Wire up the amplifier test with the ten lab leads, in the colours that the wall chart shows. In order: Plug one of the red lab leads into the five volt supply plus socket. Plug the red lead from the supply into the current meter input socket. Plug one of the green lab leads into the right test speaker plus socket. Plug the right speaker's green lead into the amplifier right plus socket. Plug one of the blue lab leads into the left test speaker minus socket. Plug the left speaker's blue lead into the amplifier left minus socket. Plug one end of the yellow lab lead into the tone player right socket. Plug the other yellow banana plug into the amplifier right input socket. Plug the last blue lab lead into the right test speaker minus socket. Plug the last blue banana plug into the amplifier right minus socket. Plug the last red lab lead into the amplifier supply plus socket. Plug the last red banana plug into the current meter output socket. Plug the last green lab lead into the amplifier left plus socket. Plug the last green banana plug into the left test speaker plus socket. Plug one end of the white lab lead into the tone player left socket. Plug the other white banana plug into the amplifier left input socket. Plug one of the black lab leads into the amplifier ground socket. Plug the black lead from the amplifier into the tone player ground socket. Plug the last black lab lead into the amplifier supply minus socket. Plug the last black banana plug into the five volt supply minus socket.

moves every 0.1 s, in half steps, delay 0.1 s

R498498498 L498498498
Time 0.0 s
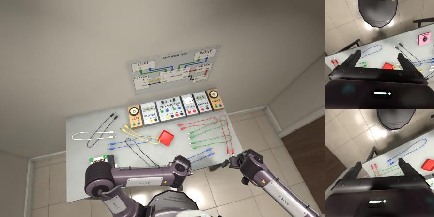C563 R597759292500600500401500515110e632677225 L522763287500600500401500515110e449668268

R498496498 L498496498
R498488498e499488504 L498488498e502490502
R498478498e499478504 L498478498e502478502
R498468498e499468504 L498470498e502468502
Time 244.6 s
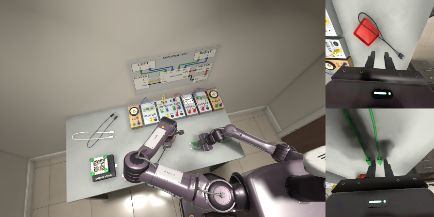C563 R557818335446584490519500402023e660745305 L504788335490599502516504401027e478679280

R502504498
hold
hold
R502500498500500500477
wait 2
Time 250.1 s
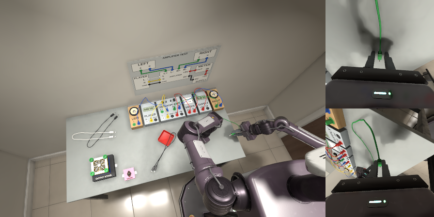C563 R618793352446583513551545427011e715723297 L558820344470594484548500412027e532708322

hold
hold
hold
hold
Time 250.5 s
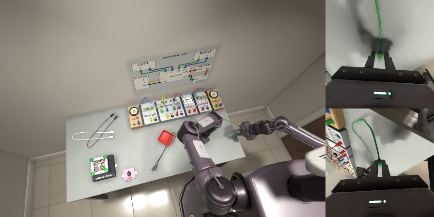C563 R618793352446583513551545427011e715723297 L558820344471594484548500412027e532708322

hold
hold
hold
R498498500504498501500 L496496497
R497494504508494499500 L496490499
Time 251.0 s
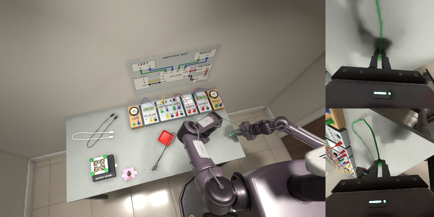C563 R618793352446583513551545427011e715723297 L558820344471594484548500412011e532708322

R494486511514490498500 L493478505506498501500
R493478521523484495500 L490464511514496500500
R492470529531480493500 L485450518527490496500
R488460541538476492500 L478436527539480494500
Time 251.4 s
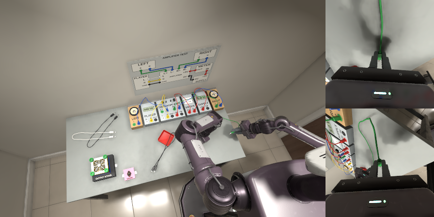C563 R618791355446582518558552437011e715722298 L557816346471595489549504413011e528705322

R485454548540472488500 L468426536546472489500
R484450554543470484500 L465420547551468483500
R485448556545470484500 L458418552552464479500
R485446558545470483500 L455418556552464477500
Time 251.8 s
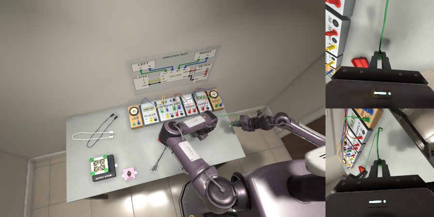C563 R615781366448580531573560468011e714721302 L551800354479596517566527430011e508695316

R487446559545474481500 L453418560552466476500
R487446559546478479500 L450418563553466472500
R487446559548478477500 L446418561553466470500e438474416
R489444561548480475500 L446416561553468470500
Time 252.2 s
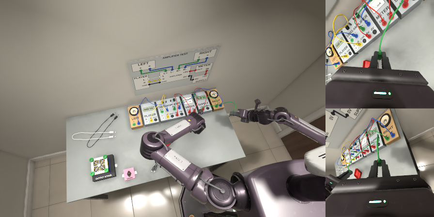C563 R612770380452574548585552504011e712719308 L541782368488586549587532464011e489688299

R491446559545484472500 L451418559551474467500
R491448557545486470500 L453420556550478465500
R492452553541488472500 L456424550547484467500
R495458546534490473500 L465432541543492472500
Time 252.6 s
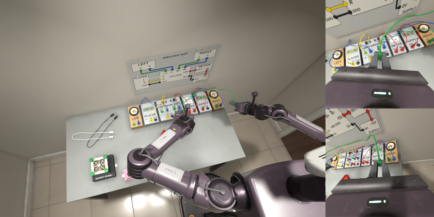C563 R610758393460564566591527531011e709717313 L529764382494564576599516494011e479685282

R499468536528492476500 L475444531537498479500
R498476524520494485500 L485458520530502490500
R500484514513498492500 L492472513521504497500
R501490508 L497484506512504498500
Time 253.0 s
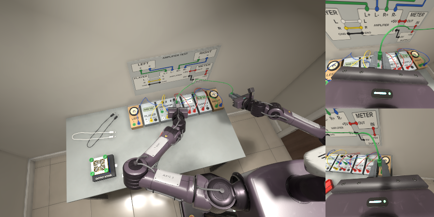C563 R609751402466555576592503540011e707715318 L523752389500542591600501499011e477686274

R502496502 L500490502506502499500
R502498498500500500500
hold
hold
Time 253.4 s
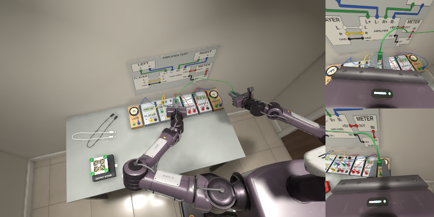C563 R608750403467554577592500539011e706715318 L522749390502536593600500498011e477686274

R502498498
hold
L504498499
L507498497
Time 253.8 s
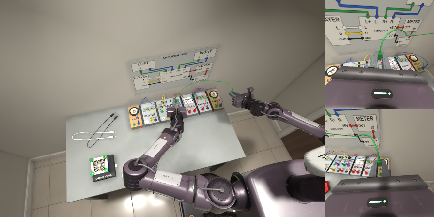C563 R609750403467554577592500539011e706715318 L522749390502536593600500498011e477686274

hold
hold
hold
B500502500
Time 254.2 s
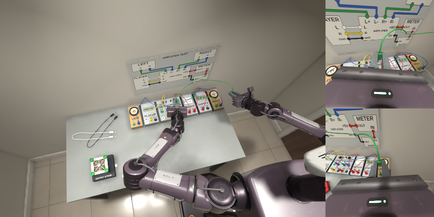C563 R609750403467554577592500539011e706715318 L523749390502537593600500498011e477686274

B501509502
B501519504
B502530507
L488502496 B503540509
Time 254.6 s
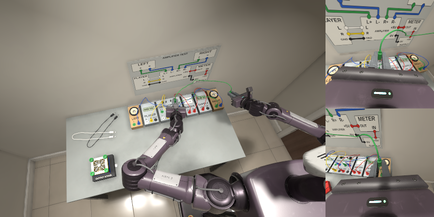C563 R605750403466554577592501540011e702715319 L520749390501537593600501498011e473686273

B503547511
B503552512
B503555513
B504556513
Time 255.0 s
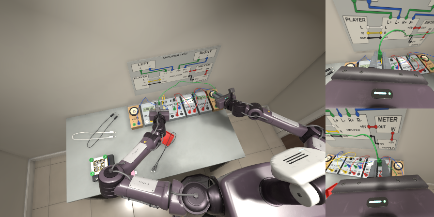C563 R578750401464554576590500543011e679715320 L493750385498537593600500502011e452686266

B503554512
B503550512
B503544511
B503537509
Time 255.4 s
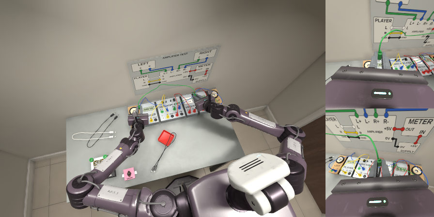C563 R548750397461554575589500546011e653715320 L464750378495537593600500505011e427686258

B502528506
B501518504
B500508502
hold
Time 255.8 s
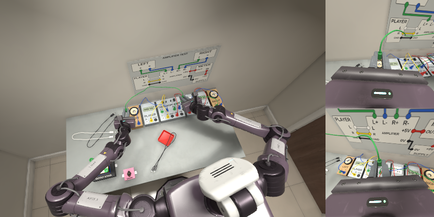C563 R532750395459554574588500548011e638715320 L447750374493537593600500507011e414686253

hold
R502498498500498500500
R496498497
R494498497
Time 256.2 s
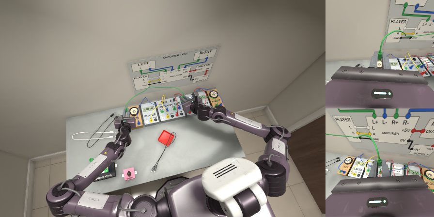C563 R533750395459554573587500549011e638715320 L449749374493536593600500508011e414686253

hold
hold
hold
hold
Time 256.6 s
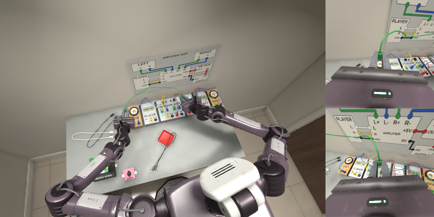C563 R531750395459554573587500549011e638715320 L447750373493537593600500508011e413686253

R496504514 L500498510
R485510534 L494498523
R473518557 L490500541
R464524576 L487502557
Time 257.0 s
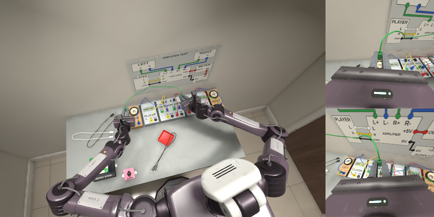C563 R530751399459554573587500549011e635716321 L447749376493536593600500508011e414686255

R454532588 L485504575
R446538591 L483510586500498500500
R435550569 L482524592
R430558534 L485538587500498500500e542528583
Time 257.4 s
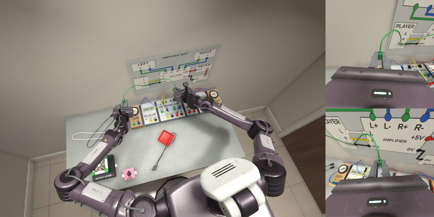C563 R522757415459554573587500549011e619718329 L444751390493536593600500508011e417689267

R444558469 L495550546e537528564
R464552414 L508558499
R481554386 L519558456502498502500
R488558389 L525556431
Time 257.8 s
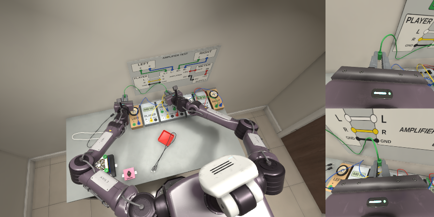C563 R507772415459554573587500549011e608722329 L442763404492537593600500509011e424694279

R488570417 L526556419500498500500
R485578451 L526554419500498500500
R486576486 L523544431
R489566508 L519528444
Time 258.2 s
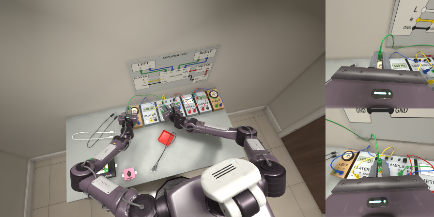C563 R504787396459554573587500549011e607728324 L447775387490537593599500511011e423700273

R492546515 L514516460
R496528514 L510508473
R500514510 L508502485
R501506504 L507500491
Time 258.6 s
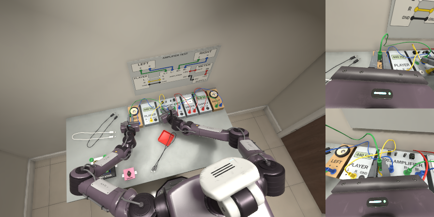C563 R501798399459554573587500549011e599731323 L449780378490536593599500511011e422702270

L505500495
R502500500
hold
hold
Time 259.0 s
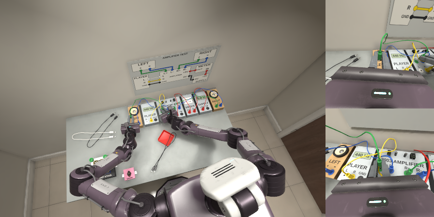C563 R501799400459554573587500549011e597731323 L450780377490536593599500511011e422702269

hold
hold
hold
R504498499 L502496498
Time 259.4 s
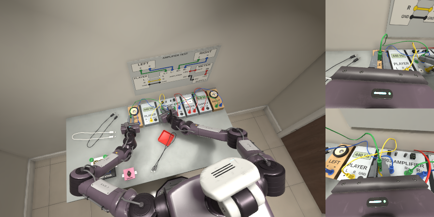C563 R501799400459554573587500549011e597731323 L450780377490536593599500511011e422702269

hold
R504498499
hold
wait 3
R502504498
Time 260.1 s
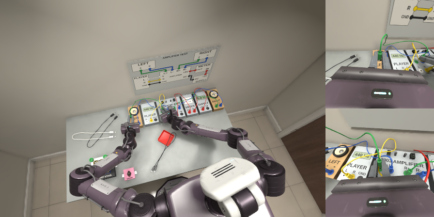C563 R501799400459554573587500549011e598731323 L450780377490536593599500511011e422702269

R500512498
R501512496
R503510496
R504510499
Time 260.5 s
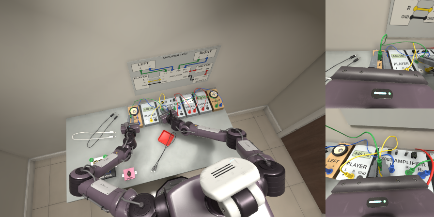C563 R501801400459554573587500549011e596731322 L450780377490536593599500511011e422702269

R504512499
R505514497
R507518497 L502498500
R506520499 Le502498510
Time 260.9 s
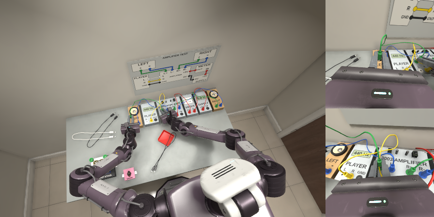C563 R501802400459553574587500549011e595732322 L450780377490536593599500511011e422702269

hold
R504508499
hold
hold
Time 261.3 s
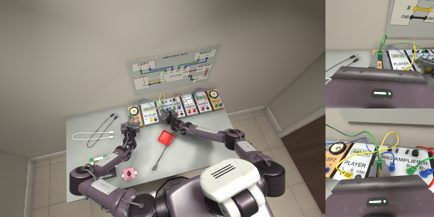C563 R501804400459554573587500549011e594732322 L450780377490536593599500511011e422701270

hold
hold
R504502499500500500516
R504498499
hold
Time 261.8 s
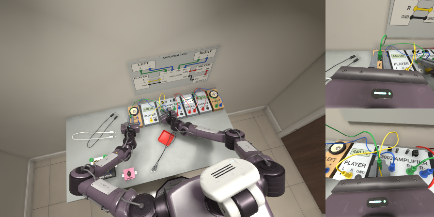C563 R501804400460555573587499549011e594732322 L450780378490536593599500511011e422701270

R504496499
R504488501
R504480501
R504470503
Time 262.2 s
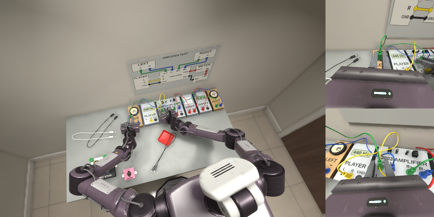C563 R501803400460555573587499549027e595732322 L450780377490536593599500511011e422701270

R499466504
R497474504
R498484502
R502492500
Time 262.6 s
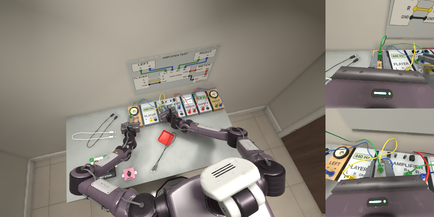C563 R501797401459554573587500549027e597730323 L450780378490536593599500511011e422701270

R502494498
hold
hold
R502498498500500500481
hold
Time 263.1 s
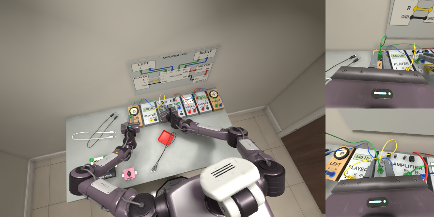C563 R501797401459555573587500549027e598730324 L450780377490536593599500511011e422701270

hold
hold
hold
hold
R502500498
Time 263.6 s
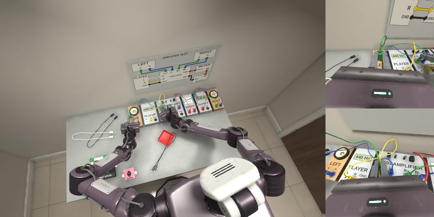C563 R501797401459555573587500549005e597730324 L450780377490536593599500511011e422701270

R502504498
R502510498
R502524498
R502532498
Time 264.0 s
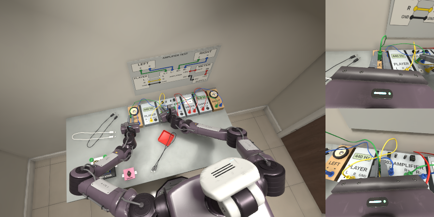C563 R500798401459554573587500549005e597730323 L450780377490536593599500511011e422701270

R505534495 L502498498
R509536495
R509534495
hold
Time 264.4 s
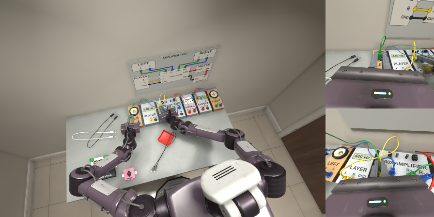C563 R500800402458552575587500549005e593731322 L450780377490536593599500511011e422701270

R511518494
R511508494
R509504495
R505502497
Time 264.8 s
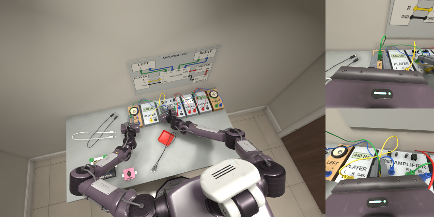C563 R500801401459553574587500549005e594731322 L450780378490537593599500511011e422701270

hold
hold
hold
hold
R504502499498500500521
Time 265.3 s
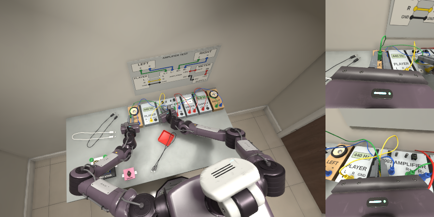C563 R500801401459554574587500549005e595731323 L450780377490536593599500511011e422701270

hold
hold
hold
hold
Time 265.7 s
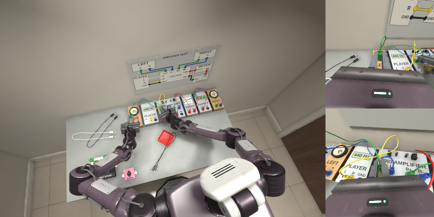C563 R500801401459555573587500549016e595731323 L450780377490536593599500511011e422701270

hold
R505496497
R507494491
R511494483
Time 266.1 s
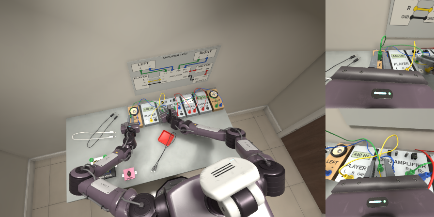C563 R501801401459555573587500549026e595731323 L450780378490537593599500511011e422701270

R517490468
R525484453
R534478436 L502500498500498500500
R536472422 L501504496
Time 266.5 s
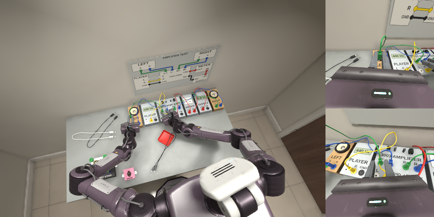C563 R504799395459555573587500549026e602731322 L450780378490536593599500511011e422701270

R537466413e559500485 L500512490
R535458404 L501520480
R528442421 L511530467502498500500
R519438442 L516540462
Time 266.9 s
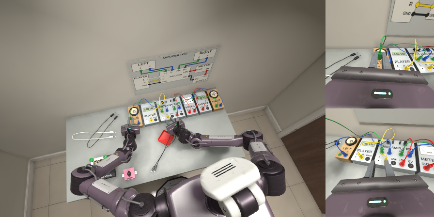C563 R512790374459555573587500549026e616730319 L450784375489536593599500512011e422703270

R511450469 L513550484500498500500
R506468489 L506552511
R504486499 L503538521
R504494501 L502524516
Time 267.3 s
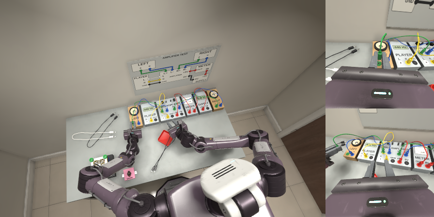C563 R514781368459555573587500549026e622728319 L452795373488536592599500513011e426710272

L501512508
L500504502
hold
L502500498
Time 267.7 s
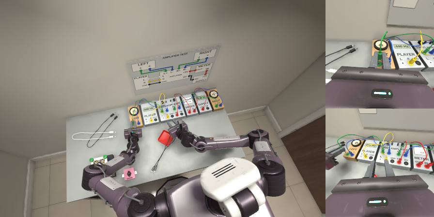C563 R514780368459555573587500549026e622727319 L451798375488536592599500513011e429712274

hold
hold
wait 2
L502504498
L500510498
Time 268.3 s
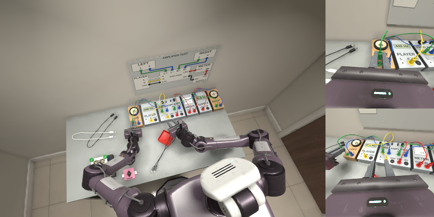C563 R514780368459555573587500549026e622727319 L451798375488536592599500513011e429713274

L500512498
L502510498
L502508498
L502508498
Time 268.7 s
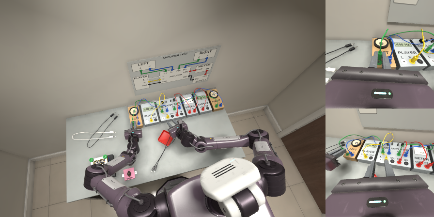C563 R514780368459555573587500549026e622727319 L451801375488536592599500513011e431714275

L502508498
L502508498
L503506496
hold
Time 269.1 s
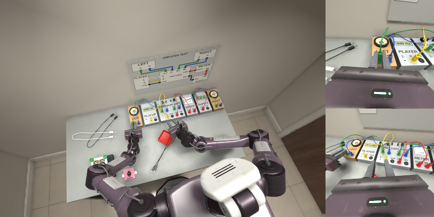C563 R514780368459555573587500549026e622727319 L451802375488536593599500513011e432716275

hold
L502514498
L502524498
L502526498
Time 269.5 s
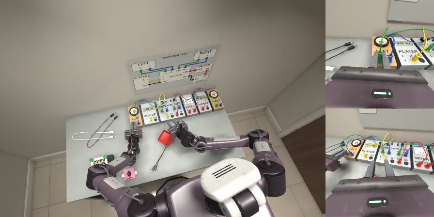C563 R514780368459555573587500549026e622727319 L451803375488536593599500513011e433717275

L502532498
L502532498
L502528498
hold
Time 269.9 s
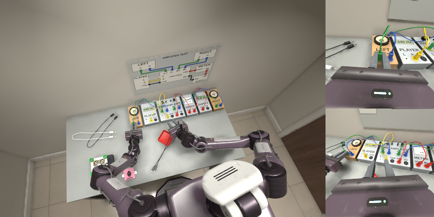C563 R514780368459555573587500549026e622727319 L451805375487533594599500513011e435720276

hold
L502514498
L502504498
L502498498e491484505
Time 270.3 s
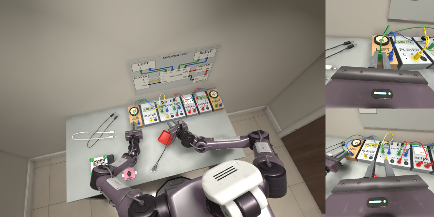C563 R514780368459555573587500549026e622728319 L451805375487533593599500513011e435720276

L502494498
hold
hold
hold
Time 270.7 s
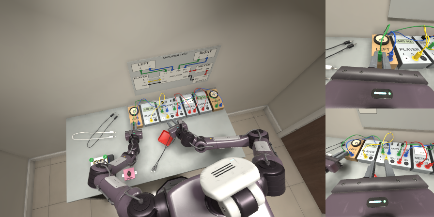C563 R514780368459555573587500549026e622727319 L451805375488536593599500513011e433718276

hold
L502494500500500500516
hold
hold
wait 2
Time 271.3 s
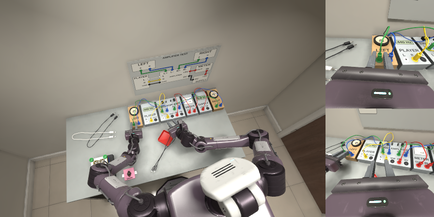C563 R514780368459555573587500549026e622727319 L451804376488535593599500513027e433717276

hold
L501498496
R506500501 L504496488
R514500504 L510494477
